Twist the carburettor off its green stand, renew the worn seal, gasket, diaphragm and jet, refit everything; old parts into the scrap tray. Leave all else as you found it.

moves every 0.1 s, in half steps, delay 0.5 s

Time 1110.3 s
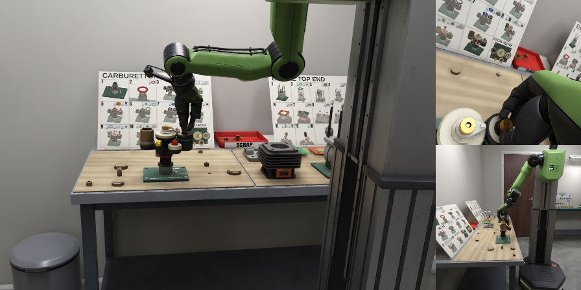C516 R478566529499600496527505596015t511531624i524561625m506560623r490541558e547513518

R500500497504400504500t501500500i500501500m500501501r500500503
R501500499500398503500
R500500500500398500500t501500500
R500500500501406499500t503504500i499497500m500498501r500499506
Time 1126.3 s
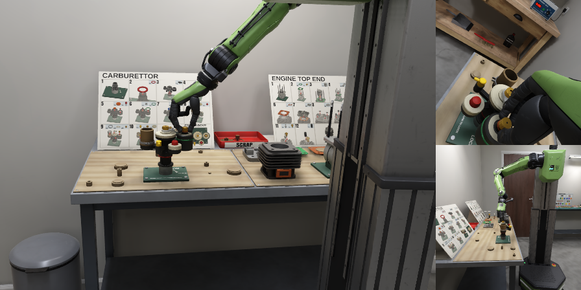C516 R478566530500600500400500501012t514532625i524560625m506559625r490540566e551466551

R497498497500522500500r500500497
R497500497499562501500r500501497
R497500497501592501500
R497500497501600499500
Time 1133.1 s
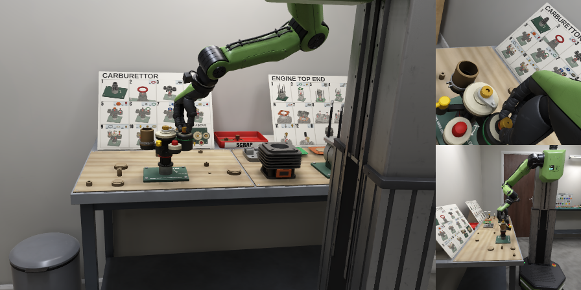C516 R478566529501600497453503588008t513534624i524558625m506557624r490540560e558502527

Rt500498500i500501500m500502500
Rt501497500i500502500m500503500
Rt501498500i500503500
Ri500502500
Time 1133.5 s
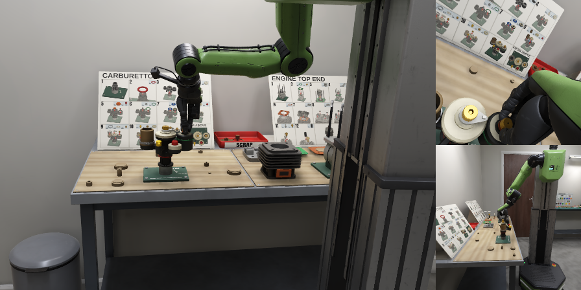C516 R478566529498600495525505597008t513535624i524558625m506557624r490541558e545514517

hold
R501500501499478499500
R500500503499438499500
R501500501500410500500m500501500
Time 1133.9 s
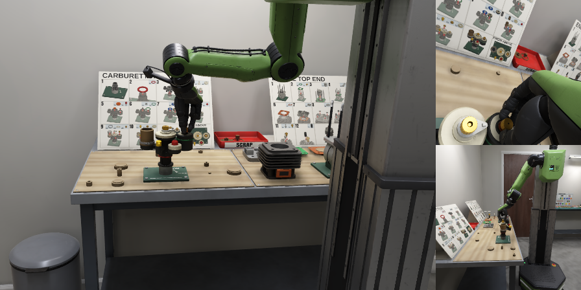C516 R478566529498600496534505594014t512532624i524560625m506560624r490541559e544515516

R501500499503400503500
R500500497504398504500t501500500
R498500496507398504500
R500500497506398505500
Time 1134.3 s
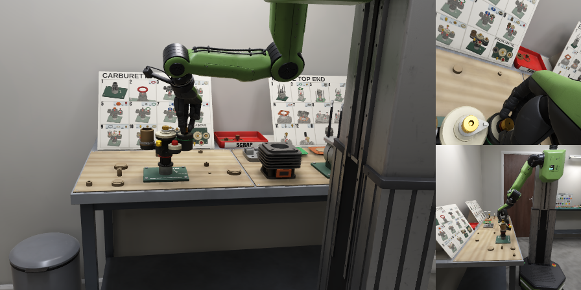C516 R478566529499600495522505597015t512531624i524562625m506561624r490541559e548512519

R501500499503398506500
R500500500500398503500
R499498499499398501500i500501500m500501501r500499503
R499498499499422499500t501500500i500502500r500499505
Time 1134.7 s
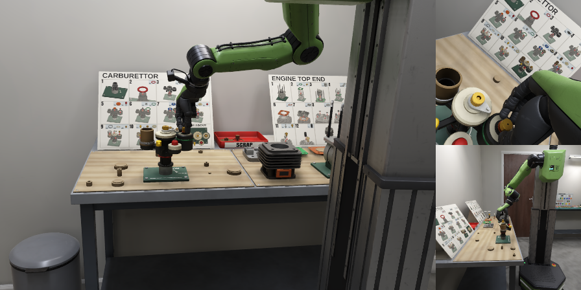C516 R478566529501600498449502586016t513530624i524562625m506562624r490541559e561496532

R500498500499464499500m501502501r500500505
Rt501499500r500500504
Rt501499500
R503498500501500501500r500500501
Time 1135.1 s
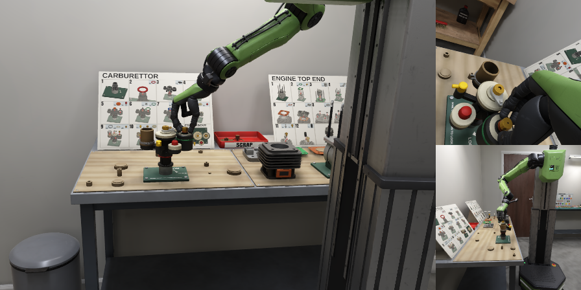C516 R478566529499600501404499526017t513530624i524562625m506562624r490541559e555472548

hold
hold
hold
hold
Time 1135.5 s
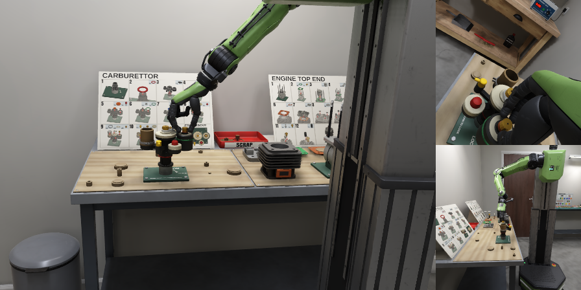C516 R478566529500600500400500501019t514530624i524564625m506564625r490540565e551467551

R501498499501500499500t500498500i500502500m500502500
R503496497503500497500
hold
R500500497
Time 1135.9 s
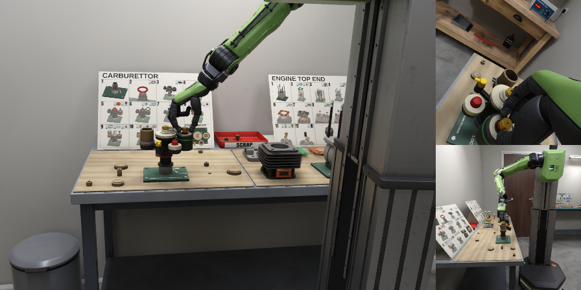C516 R478566529499600500400499501019t515529624i524564625m507564625r490540566e552467551

hold
hold
Rt501504500i500498500m500496500
Rt501505500i500492500
Ri500497500m500495500
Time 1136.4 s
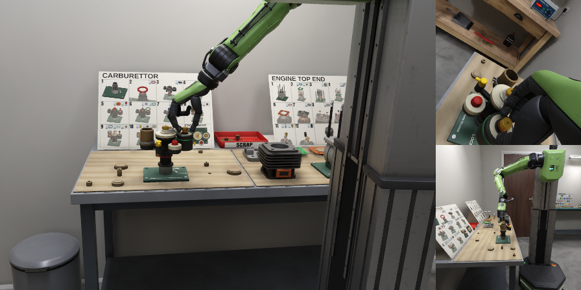C516 R479566529500600501400500501023t514528624i524566625m507566625r490540566e551466551

Rt500504500i500496500m500495500
Rt500503500i500497500
Rt500504500m500501500
Rt500506498i499498499m499496498
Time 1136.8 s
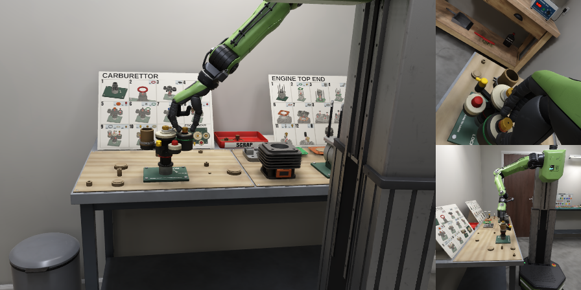C516 R479566529500600501400500501018t515530624i524563625m507563625r490540566e551466551

Rt501513496i498495498m499492497r500500497
R500500500500502500500t502518493i498493497m499489495
R499500499500516500500i499492497r500500497
R499500499499532501500t502517494i499491497m500490496r500500497
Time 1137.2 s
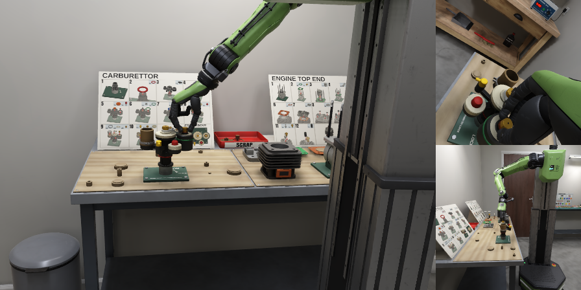C516 R479565529500600501400500501012t515533624i524560625m507561626r490540566e551466551

R499500499499538501500
R499500499499538501500t502519493m500490496r500500497
R499500499499538501500t502522492i498491497m499488495r500501497
R499500499500536500500t503524490i497489496m499487494
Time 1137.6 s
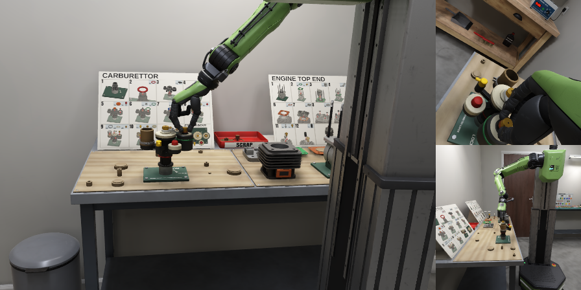C516 R479566529500600501400500506008t515536624i524559625m506559625r490540563e553468550

R499502499500522500500t503526489r500501498
R499502499500508500500r500501498
Rt503523490i499490496m500488494
Rt503525489i498489496m500487494r500501499
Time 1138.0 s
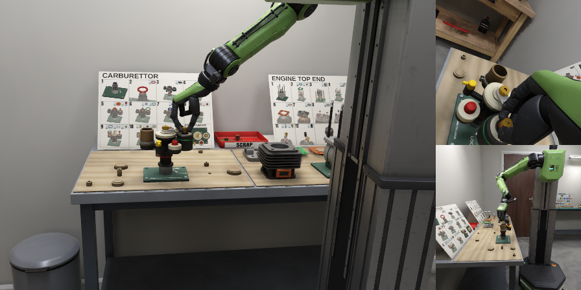C516 R479566529499600500406499534008t515535624i524558625m506559625r490540559e558476546

R499500499500502500500r500501499
R499502499500516500500
R496502499500530500500
R496502499499536499500
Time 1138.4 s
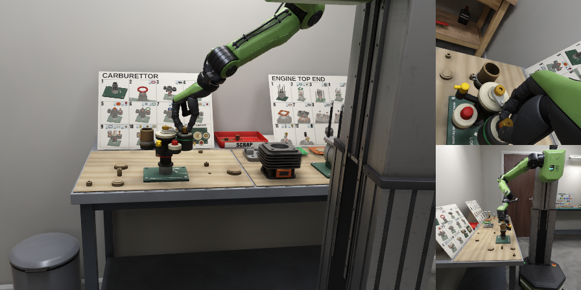C516 R478566529499600500410499544007t515536624i523558625m505558625r490542556e560480543

R497502500499538499500
R497502500499540499500t504524490i499490496m500488494
R497502500497536497500
R499502501499522499500t505523491i499492497
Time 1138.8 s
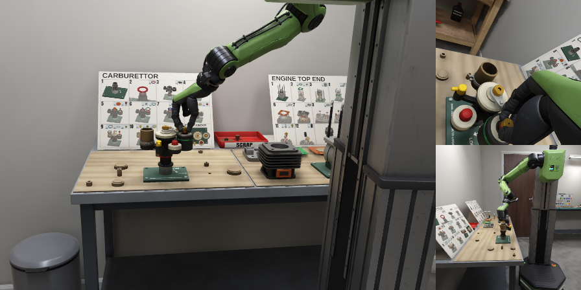C516 R478566528500600500418499557008t514536624i523558625m505559625r490543556e561484540

hold
hold
R499502501499516499500t506522491i498494497
R499502501497534497500
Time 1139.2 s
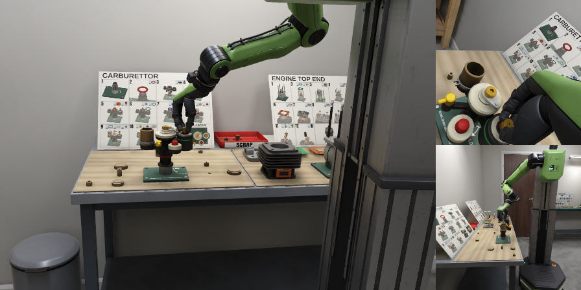C516 R478566528501600499435501576007t512536624i523556624m506560625r490543556e561494533

R499502501497540497500
R500500503497538497500t507524490i499492497m500486493
R500500503497538500500t509526489m499485493
R501502501497536500500
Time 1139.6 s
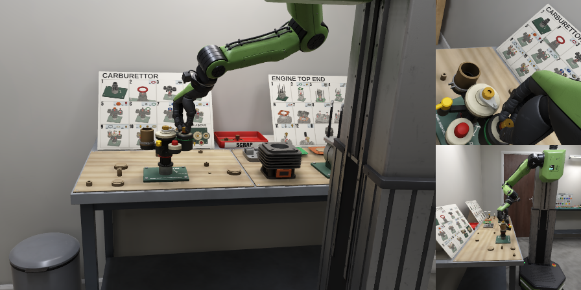C516 R478566528501600498441502581007t512535624i523556624m506560625r490543556e561497532

R500502500499524499500t510526489
hold
hold
R499500501500516500500t511524490
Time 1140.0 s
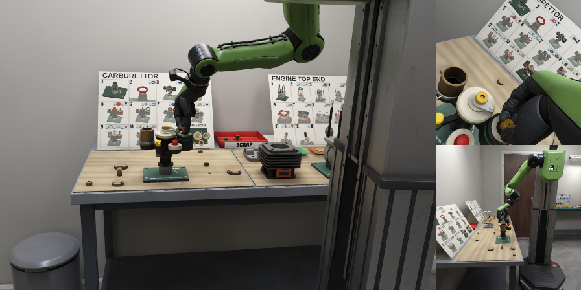C516 R478566529501600496467504594007t511535623i524555624m507560625r490543556e557504526

R500500503499532499500
R499500501499540499500
R499500501500540500500
R501500501500540500500t513523491i497494498m501487494
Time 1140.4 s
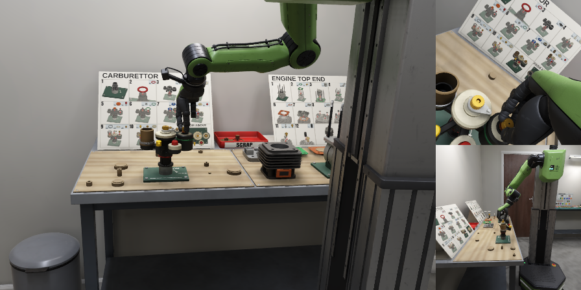C516 R478566529501600495477505597006t511536623i524555624m505559625r490543556e555506524

R500500500501538499500i498495498
R500502500501524499500t515522491m500487494
R499500499500508500500t515521492i498494498m499488495
Rt515519493i498495498m499489495
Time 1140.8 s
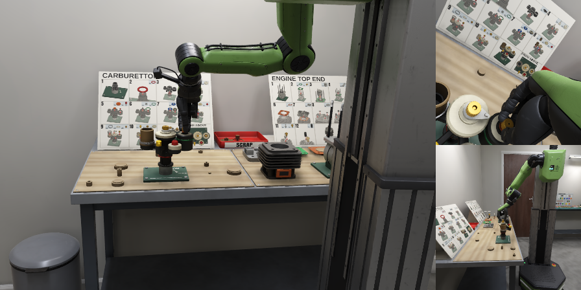C516 R478566529500600494504506600006t510536623i524554624m505559625r490543556e550511520

Rm500491495
Rt511514496i498495498m500494497
Rt503505499i499498499m500498499
Rt499499500i501500500m500501500
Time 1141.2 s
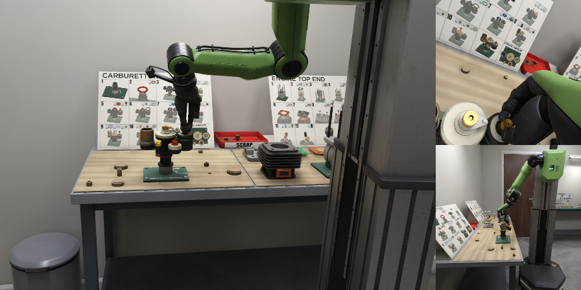C516 R478566529500600495521505598007t510536623i524557624m506558625r490543556e546513518

Rt500498500i500501500m500502500
Rt500497500i500503500m500503500
Rt501496500i500504500m500504500
Rt502495500i500507500m500506500r500498505
Rt503496500i500505501r500497506
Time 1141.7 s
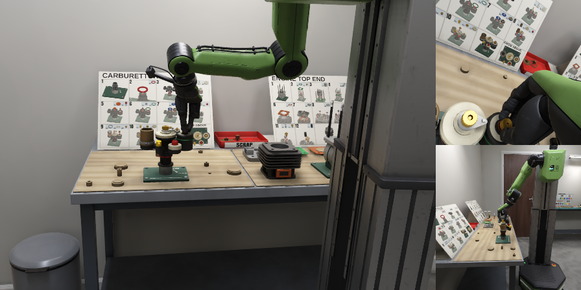C516 R478566529500600495521505598009t511534624i524558625m506559625r490543556e546513518

Rt503498501m500502500r500498508
hold
Rt502500500r500500504
hold
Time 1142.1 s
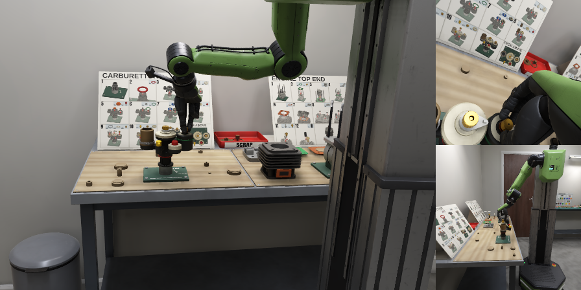C516 R478566529499600495521505598017t511530624i524562625m506563625r490543556e546513517

hold
hold
hold
hold
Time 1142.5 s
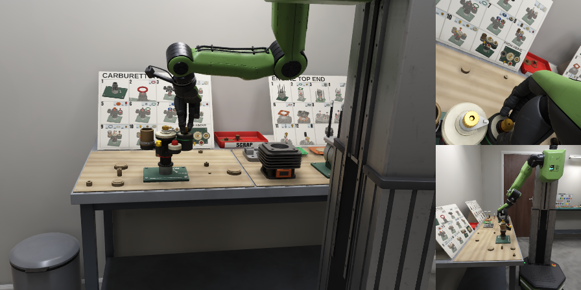C516 R478566529499600495521505598023t514527625i524566626m506566625r490540564e546513517

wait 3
R500500500500476500500
R500500500499450501500
R501500499501430501500
R503500497504416501500
R501498496506410503500
R500500494506410503500
R501500496504410504500
